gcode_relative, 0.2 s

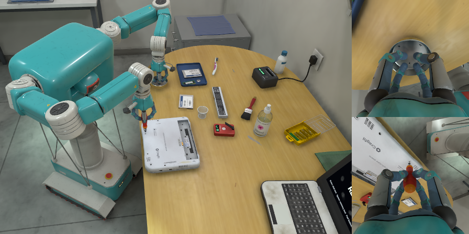R 468 -77 879, -1 3 -100, -58 81 3, 17, tips 0 -16 122, 14 0 122, 0 14 122, -16 0 122. L 332 292 775, 0 0 -100, 58 -82 0, 22, tips 0 17 123, 17 0 123, 0 -18 124, -17 0 123. Base. Camera 921 -764 1674, -30 65 -69, 90 44 3

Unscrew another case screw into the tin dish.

T1 G91 G1 X0.1 Y0.4 Z0.5 A-0.2 B0.1 C-25.0 S1.9
T1 M100 (middle) 0.0 -0.9 -1.5
T2 G91 G1 X0.0 Y0.0 Z0.0 A0.0 B0.0 C0.0 S21.2
